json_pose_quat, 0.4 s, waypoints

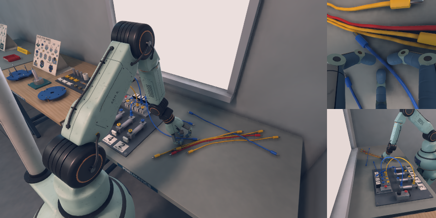R 471 -88 7, 28 -45 -85, -45 72 -53, 24, tips 0 -19 133, 18 9 132, -18 9 132. Base. Camera -120 -369 693, 65 46 -60, 57 -82 -1
{"arm": {"position": [0.471, -0.088, 0.007], "rotation": [0.077, -0.266, 0.923, -0.266], "gripper": 0.024, "thumb": [0.000, -0.019, 0.133], "index": [0.018, 0.009, 0.132], "middle": [-0.018, 0.009, 0.132]}, "base": [0.000, 0.000, 0.000]}

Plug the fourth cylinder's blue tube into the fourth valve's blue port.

{"arm": {"position": [0.468, -0.084, -0.002], "rotation": [0.077, -0.267, 0.923, -0.265], "gripper": 0.011, "thumb": [0.000, -0.014, 0.133], "index": [0.011, 0.007, 0.133], "middle": [-0.011, 0.007, 0.133]}}
